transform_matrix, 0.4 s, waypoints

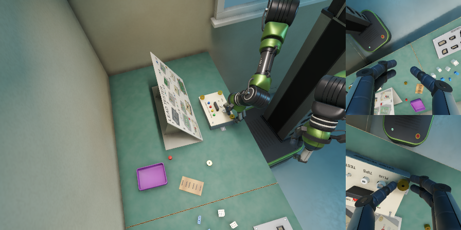R 416 38 65, -1 0 -100, -32 95 1, 27, tips 0 -23 145, 12 22 146, -12 22 147. L 388 330 268, 0 0 -100, 65 76 0, 29, tips 0 23 145, 12 -22 147, -12 -23 147. Base. Camera 810 422 926, -13 -51 -85, -92 38 -9
right matrix: -0.949 -0.315 -0.012 0.416 -0.315 0.949 0.003 0.038 0.011 0.007 -1.000 0.065; gripper: 0.027; thumb: 0.000 -0.023 0.145; index: 0.012 0.022 0.146; middle: -0.012 0.022 0.147
left matrix: -0.759 0.652 0.003 0.388 0.652 0.759 0.002 0.330 -0.001 0.004 -1.000 0.268; gripper: 0.029; thumb: 0.000 0.023 0.145; index: 0.012 -0.022 0.147; middle: -0.012 -0.023 0.147
base: 0.000 0.000 0.000

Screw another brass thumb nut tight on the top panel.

right matrix: -0.189 -0.982 -0.003 0.416 -0.982 0.189 0.004 0.038 -0.003 0.004 -1.000 0.065; gripper: 0.025; thumb: 0.000 -0.020 0.145; index: 0.012 0.018 0.146; middle: -0.012 0.019 0.147
left matrix: -0.759 0.651 0.004 0.389 0.651 0.759 0.004 0.330 -0.001 0.006 -1.000 0.268; middle: -0.012 -0.022 0.147
